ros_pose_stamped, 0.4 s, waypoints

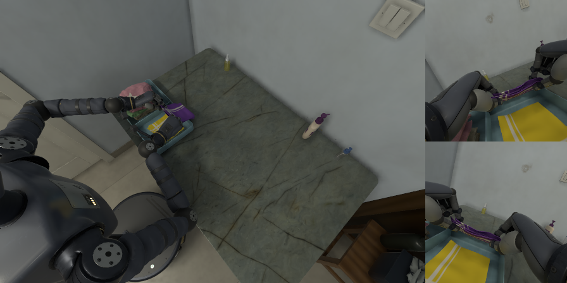R 563 67 102, 58 29 -76, 82 -16 56, 0, tips 15 37 125, 17 52 126, 6 45 62, -10 43 56, -22 42 51. L 583 170 102, 43 -48 -77, -82 16 -56, 0, tips 15 -38 126, 16 -54 126, 6 -45 63, -10 -43 56, -22 -42 51. Base. Camera 298 -391 876, 33 29 -90, 63 -78 -2
right_pose: {position: {x: 0.5635, y: 0.0668, z: 0.1019}, orientation: {x: 0.685, y: 0.642, z: 0.330, w: 0.097}}
right_gripper: {position: 0.0000}
right_thumb: {thumb_x: 0.0151, thumb_y: 0.0366, thumb_z: 0.1252}
right_index: {index_x: 0.0167, index_y: 0.0518, index_z: 0.1258}
right_middle: {middle_x: 0.0063, middle_y: 0.0451, middle_z: 0.0625}
right_ring: {ring_x: -0.0098, ring_y: 0.0428, ring_z: 0.0557}
right_little: {little_x: -0.0219, little_y: 0.0416, little_z: 0.0509}
left_pose: {position: {x: 0.5827, y: 0.1703, z: 0.1019}, orientation: {x: -0.553, y: 0.760, z: -0.341, w: 0.036}}
left_gripper: {position: 0.0000}
left_thumb: {thumb_x: 0.0150, thumb_y: -0.0382, thumb_z: 0.1257}
left_index: {index_x: 0.0165, index_y: -0.0538, index_z: 0.1263}
left_middle: {middle_x: 0.0064, middle_y: -0.0450, middle_z: 0.0628}
left_ring: {ring_x: -0.0098, ring_y: -0.0426, ring_z: 0.0558}
left_little: {little_x: -0.0220, little_y: -0.0419, little_z: 0.0509}
base: {forward: 0.0000, left: 0.0000, turn_left: 0.000}

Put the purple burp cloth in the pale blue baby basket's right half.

right_pose: {position: {x: 0.5295, y: 0.0725, z: 0.0760}, orientation: {x: 0.688, y: 0.644, z: 0.321, w: 0.091}}
right_thumb: {thumb_x: 0.0172, thumb_y: 0.0580, thumb_z: 0.1175}
right_index: {index_x: 0.0206, index_y: 0.0313, index_z: 0.1164}
right_middle: {middle_x: 0.0063, middle_y: 0.0451, middle_z: 0.0624}
right_ring: {ring_x: -0.0107, ring_y: 0.0425, ring_z: 0.0559}
right_little: {little_x: -0.0216, little_y: 0.0417, little_z: 0.0510}
left_pose: {position: {x: 0.5487, y: 0.1774, z: 0.0766}, orientation: {x: -0.554, y: 0.763, z: -0.332, w: 0.026}}
left_thumb: {thumb_x: 0.0169, thumb_y: -0.0608, thumb_z: 0.1171}
left_index: {index_x: 0.0201, index_y: -0.0323, index_z: 0.1173}
left_middle: {middle_x: 0.0064, middle_y: -0.0450, middle_z: 0.0627}
left_ring: {ring_x: -0.0099, ring_y: -0.0420, ring_z: 0.0560}
left_little: {little_x: -0.0217, little_y: -0.0419, little_z: 0.0509}
